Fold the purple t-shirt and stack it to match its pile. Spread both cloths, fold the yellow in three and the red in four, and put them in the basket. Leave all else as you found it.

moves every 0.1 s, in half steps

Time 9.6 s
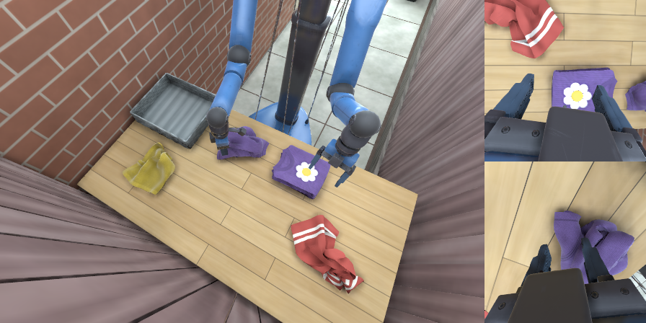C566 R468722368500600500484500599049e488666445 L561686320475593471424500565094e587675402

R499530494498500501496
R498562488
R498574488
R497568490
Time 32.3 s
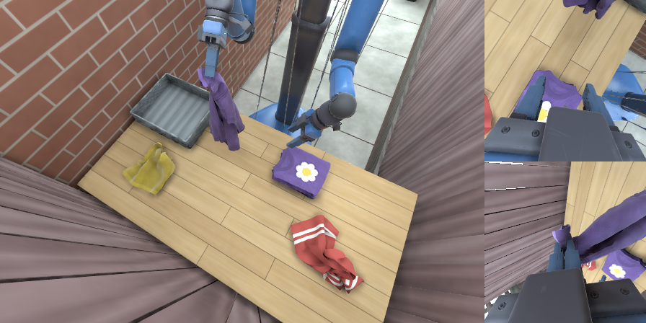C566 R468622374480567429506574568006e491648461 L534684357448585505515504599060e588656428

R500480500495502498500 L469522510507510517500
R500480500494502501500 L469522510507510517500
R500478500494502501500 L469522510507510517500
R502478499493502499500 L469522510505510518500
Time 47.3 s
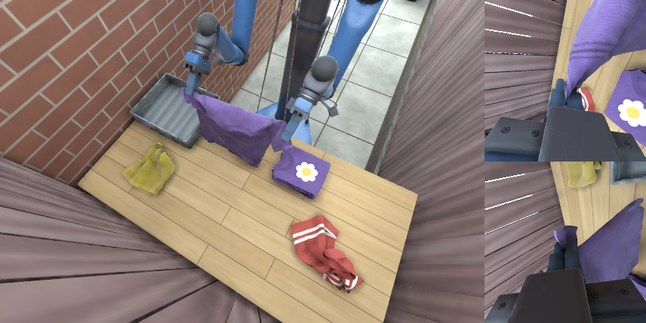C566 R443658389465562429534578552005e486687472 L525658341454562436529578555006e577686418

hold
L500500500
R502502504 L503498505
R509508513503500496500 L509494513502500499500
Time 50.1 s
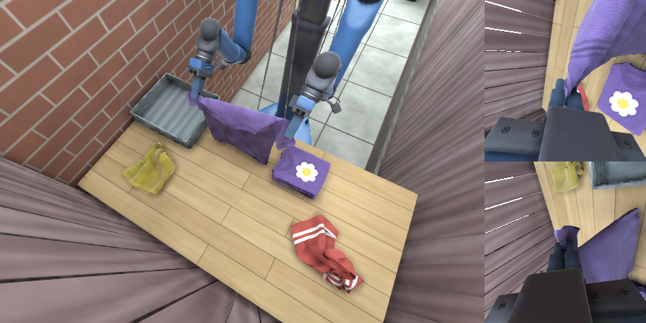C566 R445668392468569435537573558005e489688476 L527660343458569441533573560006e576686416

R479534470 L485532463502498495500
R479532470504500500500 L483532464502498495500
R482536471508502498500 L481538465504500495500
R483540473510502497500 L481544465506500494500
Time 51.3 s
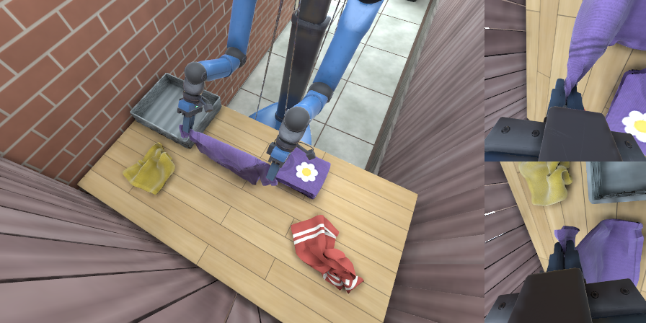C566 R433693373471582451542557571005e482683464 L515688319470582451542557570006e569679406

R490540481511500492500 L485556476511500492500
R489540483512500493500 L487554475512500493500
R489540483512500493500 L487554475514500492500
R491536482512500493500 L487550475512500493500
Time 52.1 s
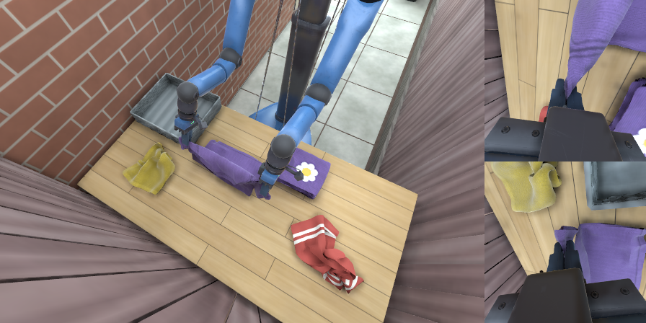C566 R430707367478591464546542578005e478677456 L509706311478590463547543577006e564673398

hold
hold
R499500498
hold
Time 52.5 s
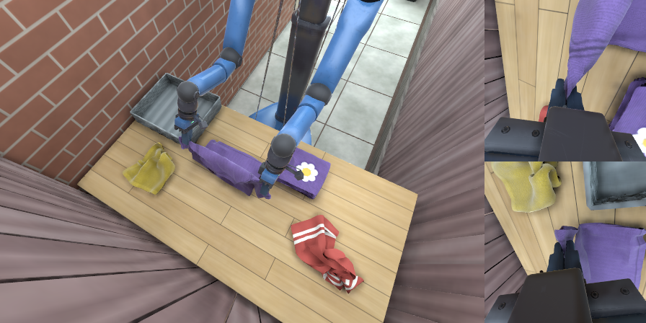C566 R430707367478590463546543578005e478677456 L509706311478590463547543577006e564673398

hold
hold
hold
B502500500
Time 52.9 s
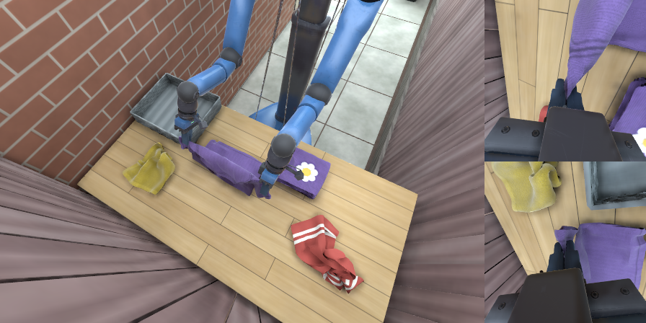C566 R430707367478590463546543578005e478677456 L509706311478590463547543577006e564673398

B506500500
B511500500
B516500500
B521500499
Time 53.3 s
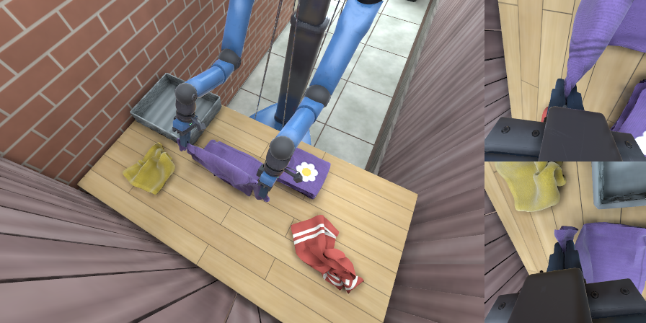C566 R428706364478590463546543578005e476677452 L507706308478590463546543577006e562673394

B525501499
B528501500
B529500500
L502500499 B530500499
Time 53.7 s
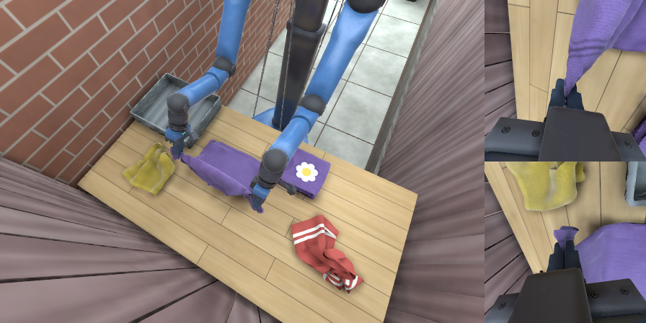C566 R422707354478590463546543578005e470677442 L502706298478590463547543577006e556673384

B529501499
B528501500
B526500500
B523500500
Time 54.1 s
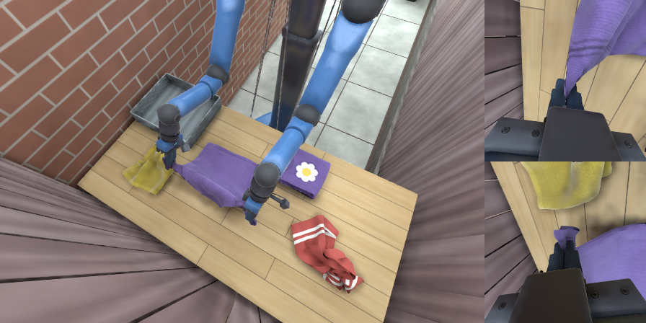C566 R415707342478591463547542578005e464677431 L495706286478590464547543577006e549673373

B518500500
B513500500
B508500499
hold
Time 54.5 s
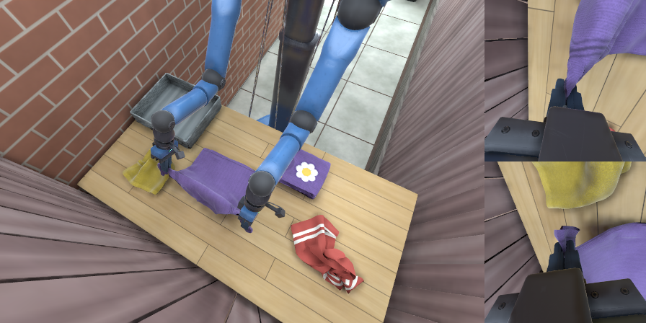C566 R411707337478591464547542578005e460677426 L491707280478590464547543577006e546673367

hold
hold
hold
hold
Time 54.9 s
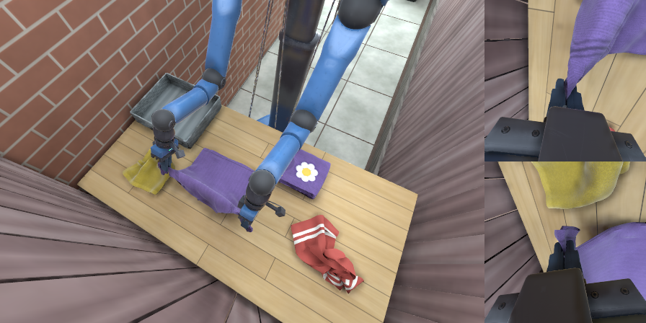C566 R412706338478590463547543577005e460677426 L491706281477590463547543577006e546673368

hold
hold
R494514489 L496514493
R489530479 L492530486
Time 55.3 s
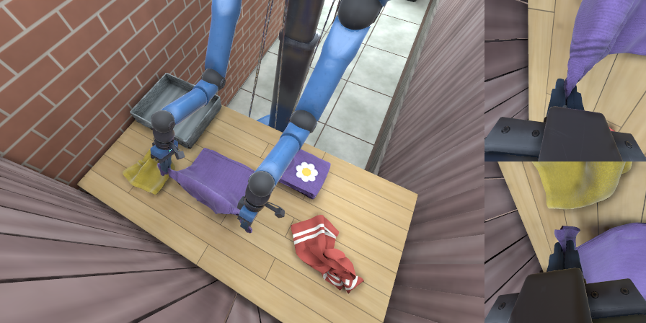C566 R411708336478590463547543577005e460677426 L491708280478590464547543577006e546673367

R486538474 L490538481
R485538472 L489538479500498500500
R486536474 L490538478
R487532475500498500500 L491534482
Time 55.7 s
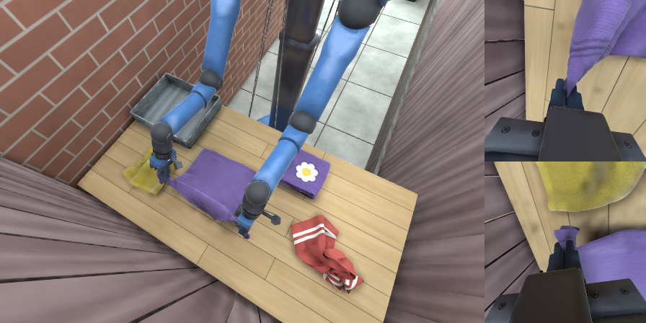C566 R408716330478591464547542578005e458674422 L488717276478591464546542578006e544670364

R492520486 L495518491500500500500
R498504496500500500500 L499504498
hold
hold
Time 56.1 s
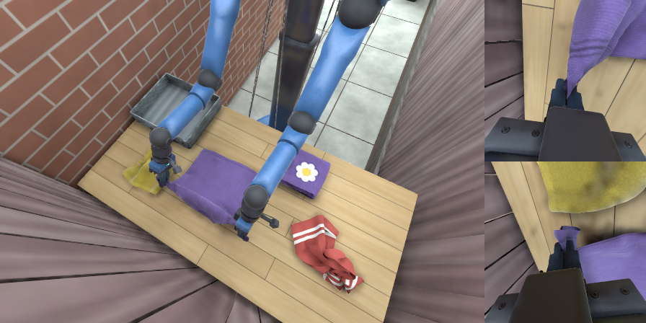C566 R407719328479591464546542578005e457672420 L488719274478591464546543578006e543669363

hold
hold
hold
hold
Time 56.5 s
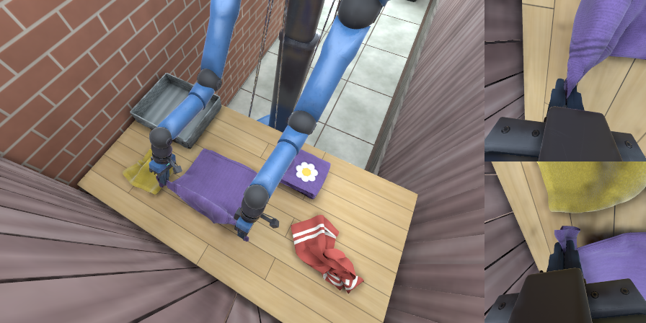C566 R407719328479591464546542578005e457672420 L488719274478591464546543578006e544669363

hold
hold
R503508505502500499500 L503508505504500498500
R506516511505500497500 L505516509507500496500
R507520512507500496500 L506518511507500496500
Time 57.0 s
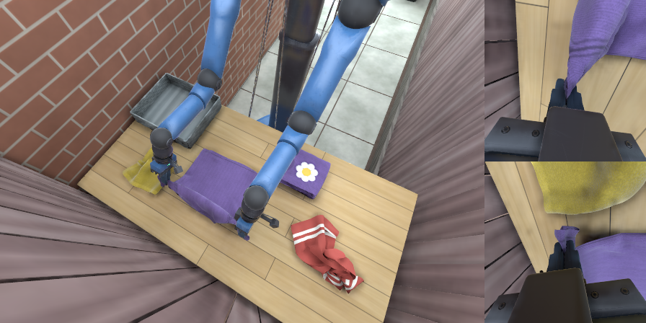C566 R408721330480592466547540579005e457673420 L488721275480592466547539579006e543668363

R507518512507500496500 L506518511505500497500
R509516516505500497500 L508516514505500497500
R510514519505500497500 L511514517505500497500
R511514521505500497500 L512514518505500497500
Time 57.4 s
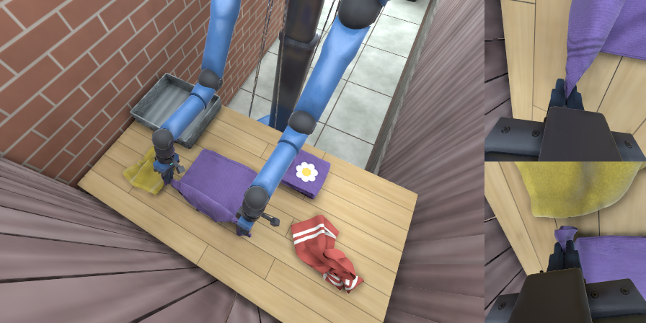C566 R409725333482594470548535581005e458673421 L490725279482594470548535580006e544669364

R513514520505500497500 L510514519504500495500
R513514520505500497500 L509514518504500495500
R511514521505500497500 L509514518507500496500
R512516523507500496500 L512516518507500496500
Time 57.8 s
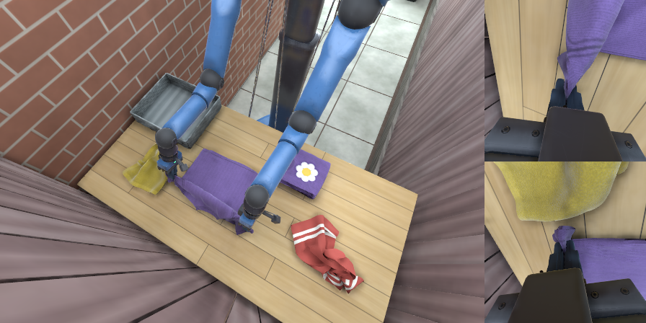C566 R412728338484595474549530582005e459675423 L492728282484595474549530582006e545671365

R513518525507500496500 L514518522507500496500
R515520524509500495500 L514520522509500495500
R516520525509500495500 L512518523509500495500
R513518525509500495500 L511518521509500495500
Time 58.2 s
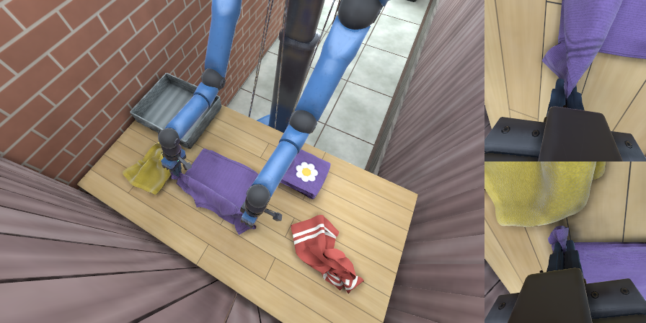C566 R416733343488597480550524584005e460677425 L495733287488597480550524583006e545672366

R513518525508500493500 L511520521509500495500
R511518521506500494500 L510520519509500495500
R510518519507500496500 L509518518509500495500
R512518518509500495500 L510518515507500496500
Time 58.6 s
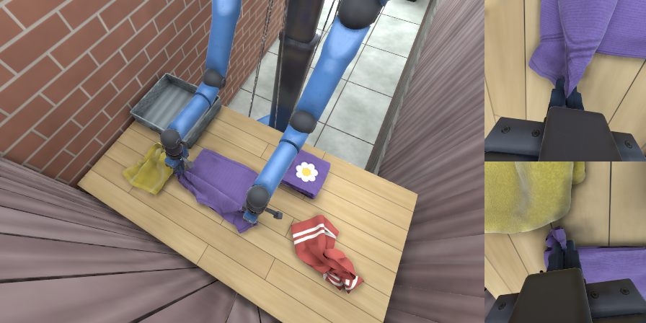C566 R418737348491599485550517585005e461678427 L498737291491599486550517585006e546672367

R510516515509500495500 L509518513507500496500
R505508509 L505512509
R502502504
hold
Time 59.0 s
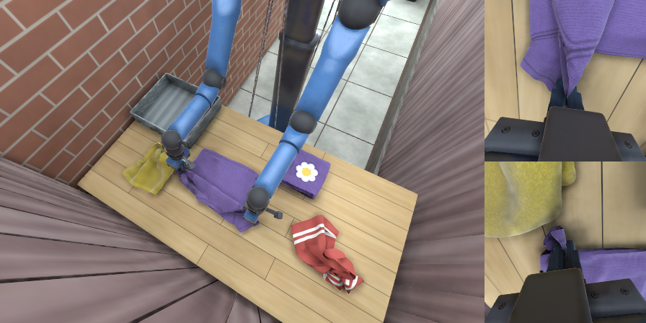C566 R419739349493599488551514585006e461678427 L499739292492599488551514585006e546672367

L501498502
hold
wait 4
R500498500500500500534 L500498500500500500534
hold
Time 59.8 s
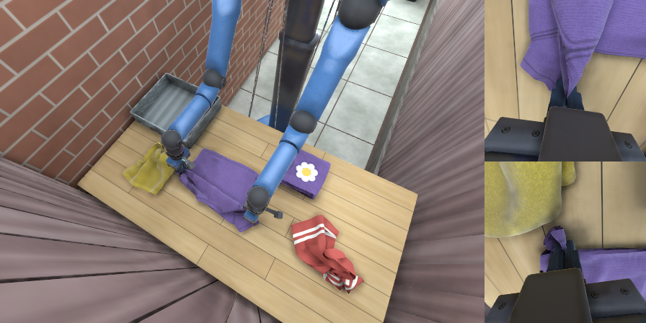C566 R419739349493599488551514585006e461678427 L499739293492599488551514585006e546672367

R500498500 L500498500
L500496500
R500496500
R501492502 L501494502
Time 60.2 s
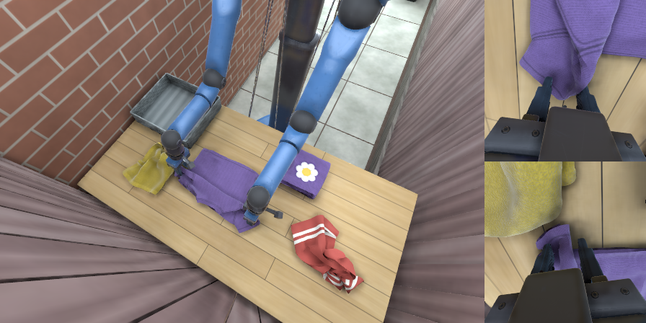C566 R419738349493599488551514585040e461678427 L499739293492599488551514585040e546672367

R504476503500498500500 L502476504500496500500
R506460503501494502500 L503456505500494500500
R508450502501492502500 L504448507500494500500
R508448502500492500500 L505448509501492502500
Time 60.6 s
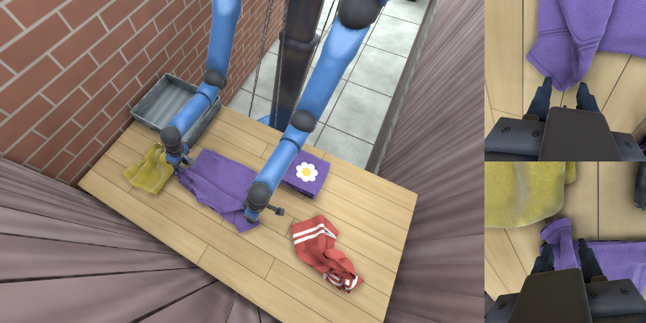C566 R420731350493599488547514587040e462678427 L499731294493599488548514587040e546674368

R508450502500492500500 L504448507501492502500
R508454502501494502500 L503454505502492499500
R505472502501496502500 L502472504
R500490500
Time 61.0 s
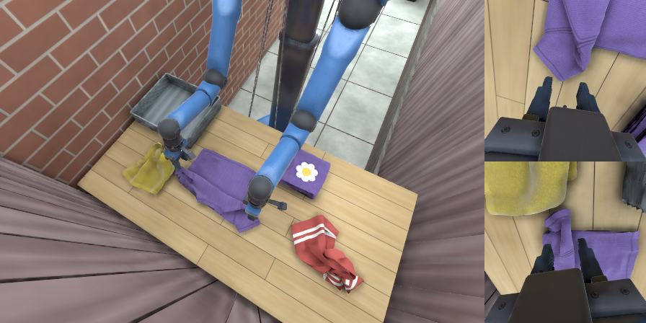C566 R422722350492599488543514589040e462679427 L500722295493599488543514589040e547674368

hold
hold
R509490509501486502510 L502488517501488502510
R520480516502470504500 L505478534500476504500
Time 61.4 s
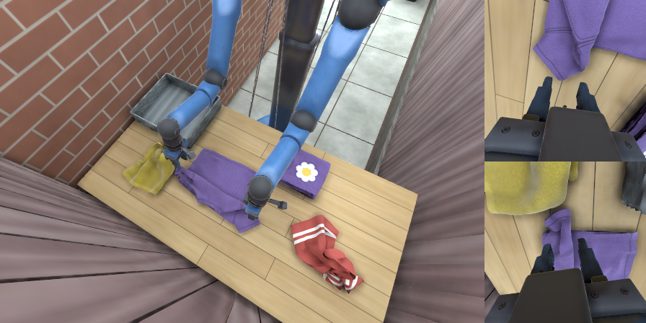C566 R422721350492599488539514591040e462679428 L500721296493599488540513591040e547675369

R528476522502466504500 L504476541501472506500
R526476522503466505500 L506476540503472505500
R524476519503464505500 L505476538502472504500
R524476519503464505500 L502478538502470504500
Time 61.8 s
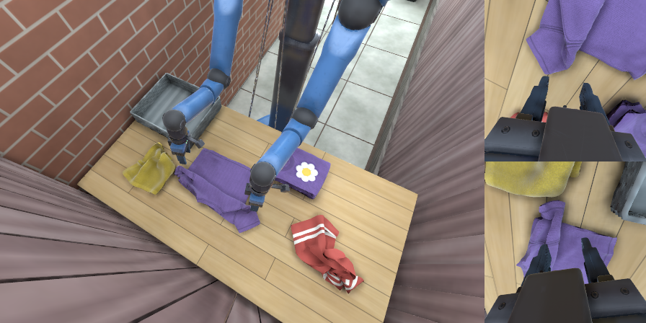C566 R428715355492599487513514598050e465681431 L501715305492599487519514597050e549679376

R524476519503466505500 L502478538502470504500
R524478519503466505500 L505476538502472504500
R527476520502466504500 L505476538503472505500
R527476520502466504500 L505476538503472505500
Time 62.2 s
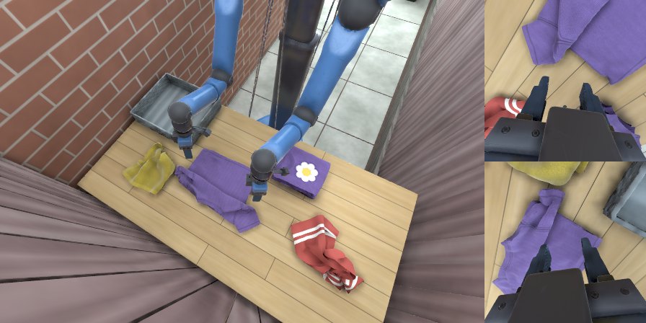C566 R433710359491599487486512598050e468683434 L502710313491599487496513599050e551682381

R524476519505466504500 L505476538502472504500
R523478517503468505500 L505478538502472504500
R516486512502476504500 L503480535502474504500
R507494505501488502500 L501488522502482504500
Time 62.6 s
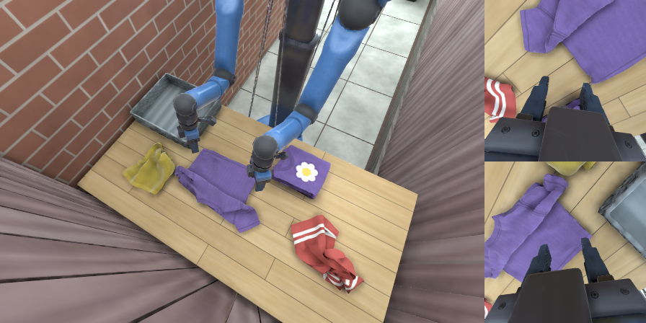C566 R438706363491599487463509593050e470685436 L503705321491599486475511596050e552684385

hold
R500500500
L500500500
hold
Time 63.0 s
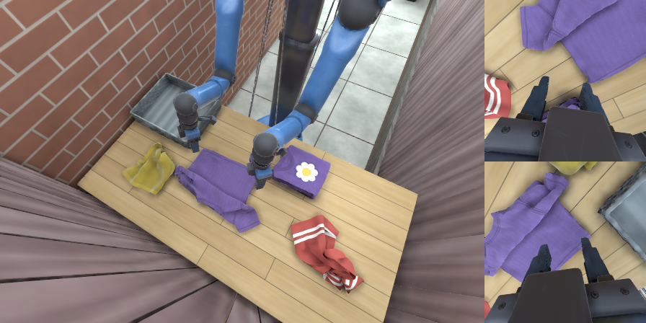C566 R438706363491599487462509592050e470685436 L503705322491599486472511595050e553684385

R501502502500502500495 L499500503499502498494
R506512506501514497500 L498512513501514497500
R513522511502528495500 L495524525503526496500
R514526513503534494500 L494530531504530495500
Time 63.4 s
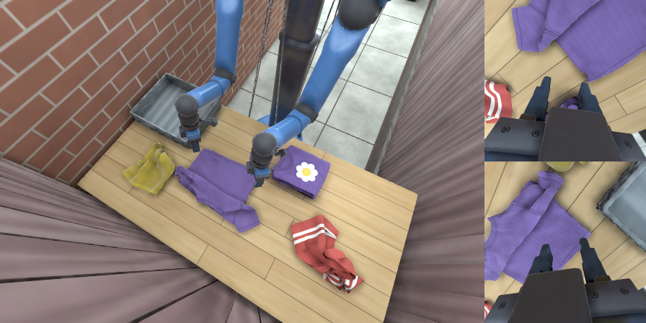C566 R440708364492599488472509596045e471685438 L502707325491599488482510598044e553685387

R514528513504534495500 L494528531503530494500
R514528513504534495500 L495528528503530494500
R514528513503536494500 L495530528504530495500
R514528513502536495500 L496530530504530495500
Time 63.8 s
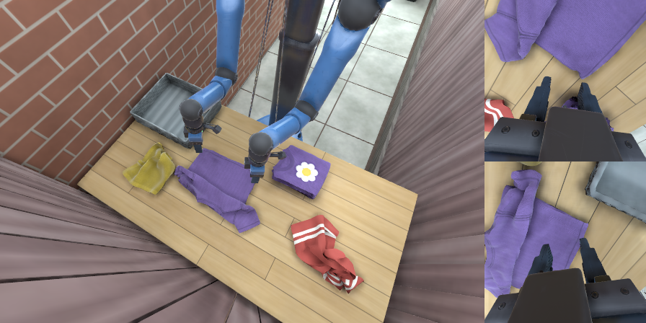C566 R443715367493600493499507600045e473686440 L501714331493600493505508600044e554686391

R516528512503534496500 L494528531504530495500
R516528512504532495500 L494528531503530494500
R514526513503534494500 L495528528502530495500
R514526513502534495500 L495528528503530496500
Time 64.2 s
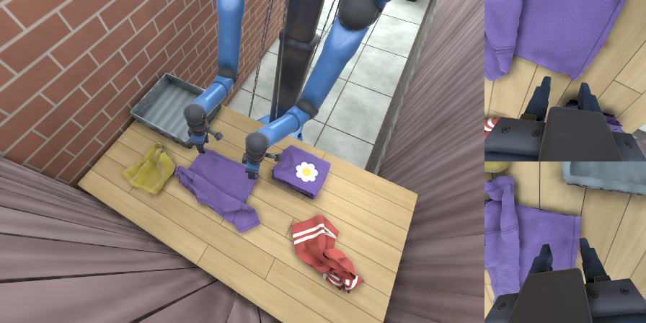C566 R446720369495600497522504598045e474687442 L500720337496600496525505597044e555687394

R514528513502534495500 L496528530504530495500
R517528514503534494500 L496528530504530495500
R516528512503532494500 L495528528504528495500
R509530509501518497500 L498532517503518496500
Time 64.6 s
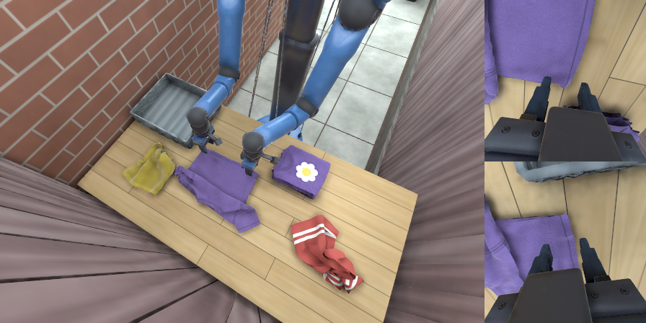C566 R449727372500600500549500587045e475688445 L499727344500600500549500587044e556688397

R503534505500506500500 L501534506
R501536502 L502536504
R503536501 L502536504
R502534504 L502536504
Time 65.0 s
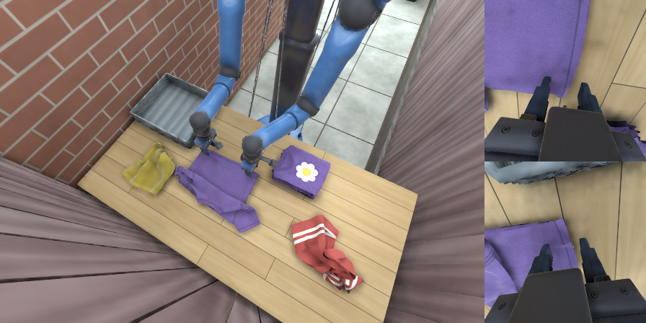C566 R450735373500600500552500586045e476689447 L499735345500600500552500586044e558689398

R502532504 L501532502
R501520502 L501518502
hold
L500500500
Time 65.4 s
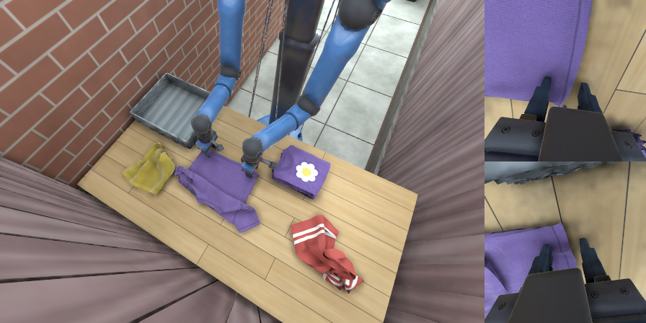C566 R450740373500600500552500586045e476689448 L499740346500600500551500586044e558689399

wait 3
R500500500 L500500500
R500502500 L500502500
R500502500500500500487 L500502500500500500488
hold
